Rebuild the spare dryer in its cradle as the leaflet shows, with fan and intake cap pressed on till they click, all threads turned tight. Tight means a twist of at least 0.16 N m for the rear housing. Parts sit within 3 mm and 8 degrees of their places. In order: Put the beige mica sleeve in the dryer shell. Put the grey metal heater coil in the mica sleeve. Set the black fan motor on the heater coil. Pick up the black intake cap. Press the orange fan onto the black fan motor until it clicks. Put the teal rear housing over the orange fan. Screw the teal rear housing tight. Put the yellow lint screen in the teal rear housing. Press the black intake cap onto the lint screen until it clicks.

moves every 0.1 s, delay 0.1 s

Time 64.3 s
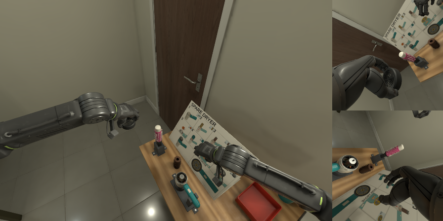C544 R544635324523594524428500569033t512517604i520562606m505562605r491533556l482533550e614594257 L462602343478594524427500432052t512493604i520429605m505428606r492464547l482465542e389565282

R533462512502514498500
R541460516501517499500
R547461519500518500500
R552465521500519500500
R556470522499520501500
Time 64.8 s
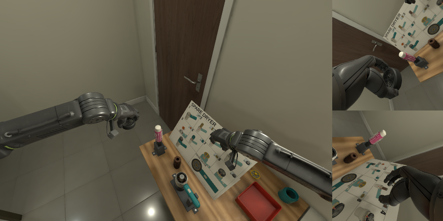C544 R560620330529594519444500583033t512517604i520562606m505562605r491533556l482533550e619586257 L462602343478594524427500432052t512493604i520429605m505428606r492464547l482465542e389565282

R558476523499520502500
R560482523499520504500
R561491523499519505500
R562499523499518506500
R560511522499517506500 Lt503480498
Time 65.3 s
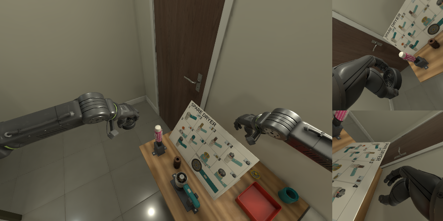C544 R588612341527596507473500596033t512517604i520562606m505562605r491533556l482533550e625574254 L462602343478594524427500432052t512493604i520429605m505428606r492464547l482465542e389565281

R558522521499516507500
R551535517499515507500
R544545513500514507500
R534555509500513507500
R526561505500512507500
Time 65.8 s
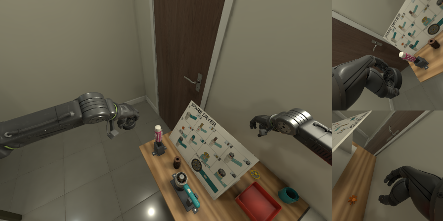C544 R608625348517598501493500600033t512517604i520562606m505562605r491533556l482533550e625576253 L462602343478594524427500432052t514493604i520428606m505429606r492464547l482465542e389565281

R518565501500511507500
R511566498501510506500
R504567496501509506500
R499565494501508506500 Lt500480498m500510498
R495560493501507505500
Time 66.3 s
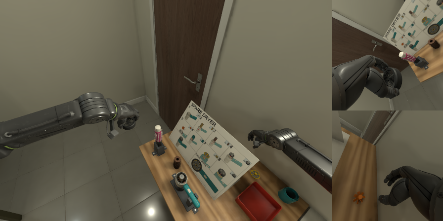C544 R615652349506600499509500600033t512517604i520562606m505562605r491533556l482533550e619588254 L462602343478594524427500432052t514493604i520428606m505429606r492464547l482465542e388565281

R493554493501505504500e481525504
R492546493501504503500e483521505
R493537494
R494527496501502501500
R496518497
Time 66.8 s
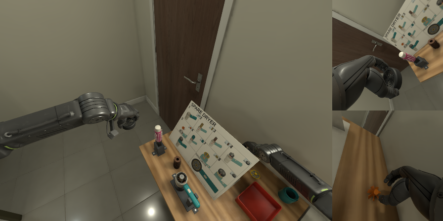C544 R612673347500600500516500599033t512517604i520562606m505562605r491533556l482533550e612598255 L462602343478594524427500432052t513493604i520429606m505429605r492464547l482465542e389565281

R498510498
hold
hold
hold
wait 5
R499504499t500502500i499496500m500498500
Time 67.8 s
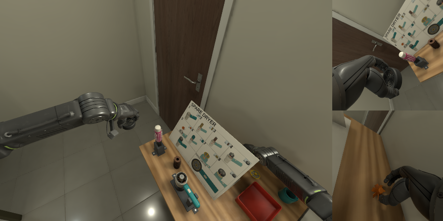C544 R612677347500600500517500599033t512517604i520562606m505562605r491533556l482533550e609601256 L462602343478594524427500432052t513493604i520429606m505429605r492464547l482465542e389565281

R498509499t500503500i499497500m500499500
R498512499t501509499i499494499m500496499r500500498l500500499 Lt499480498
R499511499t500501500i500498500m500499500r500501500l500499500
R500507499t500506499i500496499m500496499r500500499l500500499
Rt500498500i500501500m500499500r500500501l500500501
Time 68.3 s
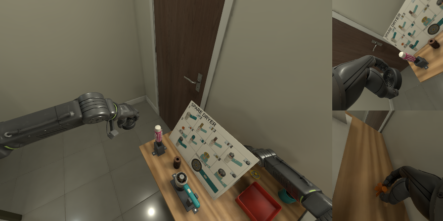C544 R612682347500600500517500599024t513522604i520557605m505559605r491534555l482533550e607603257 L462602343478594524427500432052t512493604i520429606m505428605r492464547l482465542e389565281

Ri500501500
Rm500500501
hold
Rt500501500i500497500m500498500 Lt502480498
Rt500504501i500495500m500495500
Rm500495500
Rt500504500i500495500m500495500
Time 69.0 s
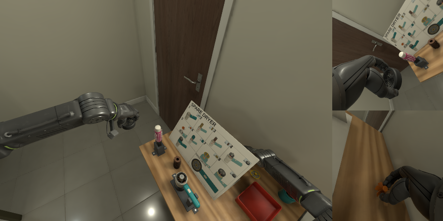C544 R612682347500600500517500599018t513523605i520554605m505554605r491534556l482533550e607603257 L462602343478594524427500432052t512493604i520429606m505428605r492464547l482465542e389565281

Rt500505500i500495500m500495500
Rt500505500i500495500m500495500
Ri500495500m500495500
Rt500502499i500498499m500499499
Rt500507497i499497498m500498498r500500499l500500499
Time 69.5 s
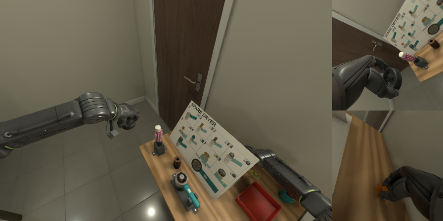C544 R612682347500600500517500599011t513526605i520549606m506549606r491534556l482533550e607603257 L462602343478594524427500432052t512493604i520429606m505428605r492464547l482465542e389565281

Rt501511496i499496498m499496498r500500497l501500498
R499498499
R499490499500499500500t501509498l501500498
R500480500500498500500t500505499i500497499m500497499r500500498l500500498 Lt503480498
R500466500500494500500r500500498l500500498
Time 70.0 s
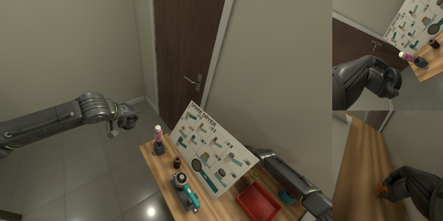C544 R611680347500600500517500599009t513528604i520550605m505550605r492534553l483533548e607602257 L462602343478594524427500432052t512493604i520429606m505428605r492464547l482465542e389565281

R501456501500491500500r500500498l500500498
R501445503500487500500t501507498i499497499r500501498
R501439505500484501500t501508498i499496499m500496498l500501498
R499435507500482501500r500501498
R497434507500482501500t501509498r500501498
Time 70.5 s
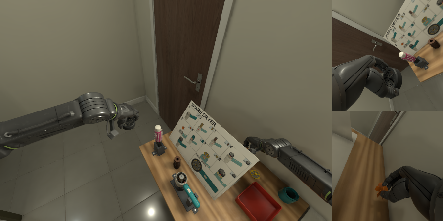C544 R612657349500600500498500600010t513527604i520549605m505549605r492534550l482534545e618589255 L462602343477594524427500432052t514493605i520429606m505429605r492464547l482465542e389565281

R493433508500481500500l500501499
R489434508500481500500r500501498l500501499 Lt500480497
R482435506500481501500i499495498l500501499
R474438503500481501500
R466443498500482501500
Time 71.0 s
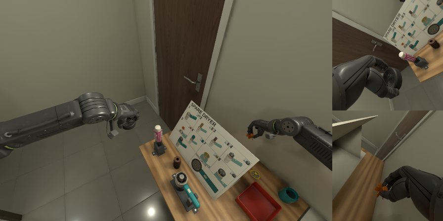C544 R608632352500600500473500596009t513527605i520549605m505549605r492535548l482535543e623579256 L462602343477594524427500432052t513493604i520429606m505429605r492464547l482465542e389565281

R458449494500482500500
R452457488499482500500
R446464484499483501500
R443472479499483501500
R441479476500484501500
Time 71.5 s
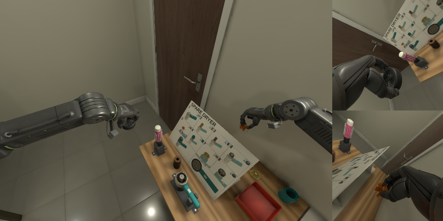C544 R588612348500600500449500586009t513527605i520549605m505549605r492535547l482535543e624575258 L462602343477594524427500432052t513493604i520429606m505429605r492464547l482465542e389565281

R440486473500485501500
R439492471500486501500 Lt499480498
R440499469500487501500e494507509
R440504468499487501500
R441509467499488501500
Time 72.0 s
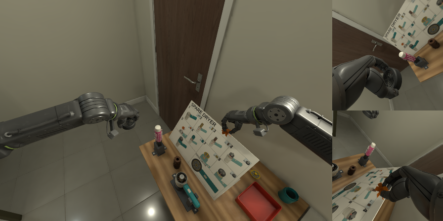C544 R560608335500600500430500572009t513527605i520549605m505549605r492535547l482535543e622577261 L462602343477594524427500432052t512493604i520429606m505428605r492464547l482465542e389565281

R442513467499488501500
R444518467500489500500
R447523467500490500500 Lt502480498
R450528468500491500500
R453533469500492501500
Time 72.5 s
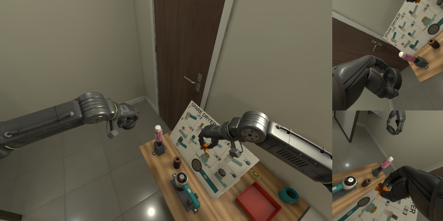C544 R539616323501600500421500561009t513527605i520549605m505549605r492535547l482535543e617584265 L462602343477594524427500432052t512493604i520429606m505428605r492464547l482465542e389565281

R457539471500493501500
R463543474500494501500
R471545478500494500500
R479543484500495500500
R487539489
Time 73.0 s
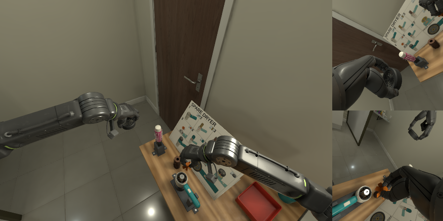C544 R522635311500600500415500552009t513527605i520549605m505549605r492535547l482535543e607599265 L462602343478594524427500432052t512493604i520429606m505428605r492464547l482465542e389565281

R493533493500498501500
R496525496500498501500
R499518497
R500510499t501506498i499497499m500498499
Rr500500501
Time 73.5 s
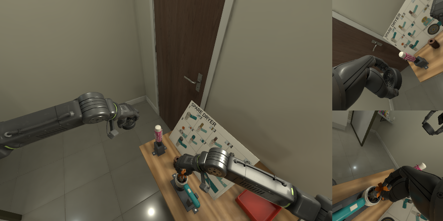C544 R519646310499600499413500550009t513527605i520549605m505549605r492535547l482535543e605603262 L462602343478594524427500432052t512493604i520429606m505428605r492464547l482465542e389565281

Rl500499501
Rm500497499
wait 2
R500501499
R500503499499500500500 Lt503480498
R500505499
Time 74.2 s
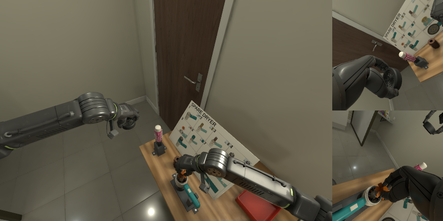C544 R519647310499600499413500550010t513527604i520549605m505550605r492535548l481534544e605603262 L462602343478594524427500432052t512493604i520429606m505428605r492464547l482465542e389565281

R500506499
R500506499
R500506498
R500507498
R500507499 Lt500480498
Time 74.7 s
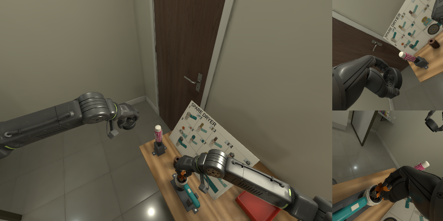C544 R519650310499600498413500550010t513527604i520549605m505550605r492535548l481534544e604604262 L462602343478594524427500432052t514493604i520429606m505429605r492464547l482465542e389565281

R500507499
R501506499
R501506499
hold
R500499499t500508498l501500500
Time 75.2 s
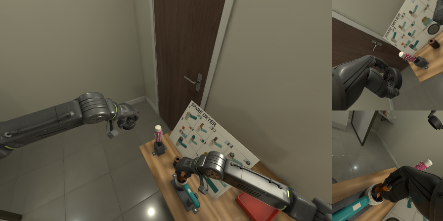C544 R519652310499600498413500550010t513527604i520549605m505549605r492535548l481534544e604604261 L462602343478594524427500432052t514493604i520429606m505429605r492464547l482465542e389565282

hold
hold
hold
hold
Lt499480498
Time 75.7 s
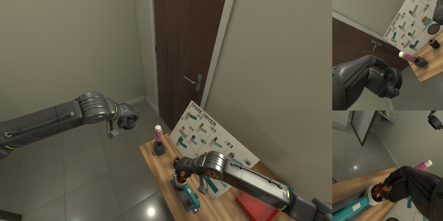C544 R519652310499600498413500550010t513527604i520549605m505550605r492535548l482534544e604604261 L462602343478594524427500432052t514493604i520429606m505429605r492464547l482465542e389565281

R501500499t500507498
R501502499
R501504499i500497499
R500507499
R500509499t500508497
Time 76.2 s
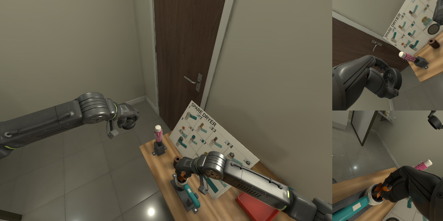C544 R519652310499600499413500550010t513527604i520549605m505549605r492535548l482534544e604605261 L462602343478594524427500432052t512493604i520429606m505428605r492464547l482465542e389565282

R501511499t501509497m500496498
R501513499i499496499r500500499l500501499
R500500500500500500500r500501499 Lt502480498
R501500499
hold
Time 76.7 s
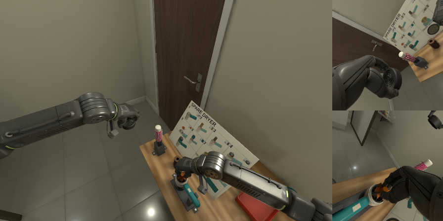C544 R519653311499600499413500550010t513526604i520548605m505548605r492536548l482535543e604605262 L462602344478594524427500432052t512493604i520429606m505428605r492464547l482465542e389565282

R501500499
hold
hold
Rt500508498i499497499
Rt500506499m500498499e492511490
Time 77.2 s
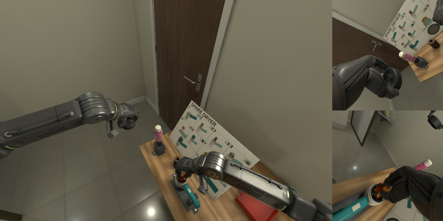C544 R519652310499600499413499550009t513527604i520548605m505549605r492536548l482535543e604605261 L462602343478594524427500432052t513493604i520429606m505429605r492464547l482465542e389565282

Rr500499501l500499501e483523478
Re474531469
R500500498500500500500t501508498i500497499m500497499e468533466
Rt501509498e462533466
Ri500496499m499496499r499501499l500501499e456531466
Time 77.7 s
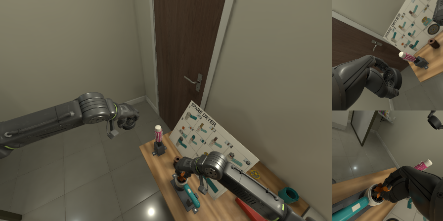C544 R519653310498600498413499550010t512527604i520549605m506549605r492535548l482534544e594616249 L462602343478594524427500432052t513493604i520429606m505429605r492464547l482465542e389565282

R501501499m499496498e453527469
Re465518479
R501501498500500499500r500500499
hold
hold
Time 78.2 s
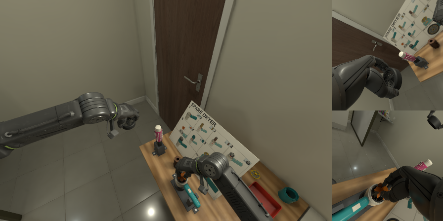C544 R520652310499600498413500550009t513527605i520549605m505549605r491536547l481535543e582623241 L462602343478594524427500432052t513493604i520429606m505429605r492464547l482465542e389565282

hold
hold
R501500499500500500500
hold
hold
Ri498495498
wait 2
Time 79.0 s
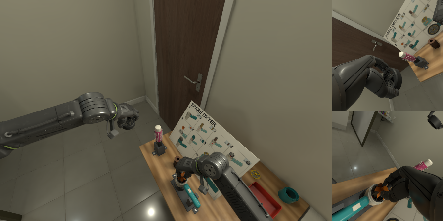C544 R520652310499600498413500550009t512527605i520548605m505549605r491536547l481535543e582623241 L462602343478594524427500432052t513493604i520429606m505429605r492464547l482465542e389565282

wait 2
Rt501507498i500496499m500497499
R500500499500501500500t500502500i500499500m500499500e505498504
Rt500499500i500501500m500501500e509496506
R501498499500500500500t500498500m500501500
R504491498t500498500i500502500m500502500e515492508
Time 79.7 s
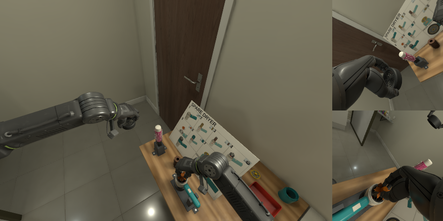C544 R520652310499600498414500550011t512526605i520549605m505550605r491536547l481535543e583623241 L462602343478594524427500432052t513493604i520429606m505429605r492464547l482465542e389565282

R509483496500501500500t500498500i500503500m500503500e517491505
R523482490500505500500t500495500i500506500m500506500r500499501l500500501e525488492
R538486483500508500500t500490500i500512500m500511500r500499504l500500502e531486476
R550492478500511500500t500486499i500516500m500515500r500499503l500499503
R556495475500513500500t500483499i500518500m500518500r500499506l501498505
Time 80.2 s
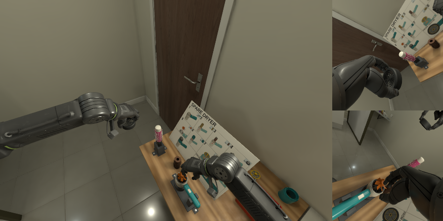C544 R531646305499600498418500557033t512516605i520561605m505561605r491535550l481535545e595617236 L462602343478594524427500432052t513493604i520429606m505429605r492464547l482465542e389565281

R558497474500515500500t500482500i500519500m501519500r500499504
R559499474500516499500t500484500i500516500m501517500r500499504l500500502e531466448
R558500474500517499500r500500502l500500501e524464446
R559502474500518499500i500505500m500505500l500500501e516464445
R559503474500520499500r500500501 Lt503480498i498509499
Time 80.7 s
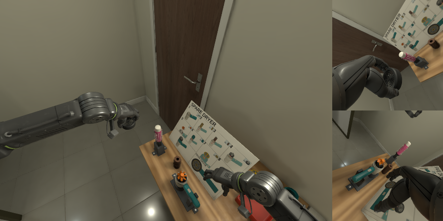C544 R553646296498600499432499573074t512496604i520583605m506583605r492534555l482533549e606605218 L462602343478594524427500432052t513493604i520429606m505429605r492464547l482465542e389565282

R559505474500521498500
R559507475500522498500
R559508476500522498500
R558510479500522499500 Lt500480498
R558511482500523498500e476497469
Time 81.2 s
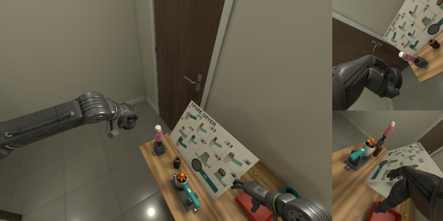C544 R578648286498600500458499591076t512495604i520584605m505584605r492534555l482533549e607592197 L462602344478594524427500432052t514494605i519428605m505429605r492464547l482465542e389565282

R557513485500523498500e470509476
R555514488499523499500e473513484
R554515493499523499500
R554516497500523499500 Lt499480498i500509500
R554517503500523498500
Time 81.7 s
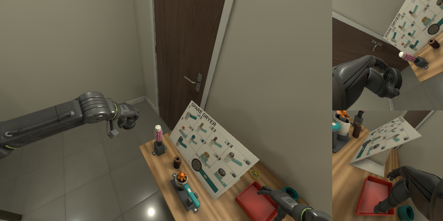C544 R604654282498600500493500600076t512495604i520584605m505584605r492534555l482533549e597594188 L462602344478594524427500432052t514493605i519429605m505429605r492464547l482465542e389565282

R553517507500523498500
R552517512500523499500
R551516515500523499500
R551515518500522499500
R550513520500521499500
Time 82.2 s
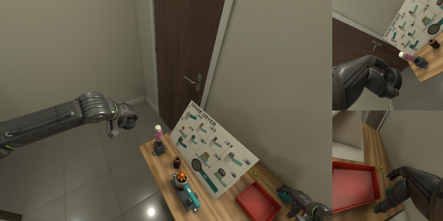C544 R625661287499600500523500597076t512495604i520584605m505584605r492534555l482533549e596601194 L462602344478594524427500432052t512493605i520429606m505429605r492464547l482465542e389565282

R546512520500520499500
R541511519500518499500
R535509516500514498500
R528508513499511498500
R518508509500507499500
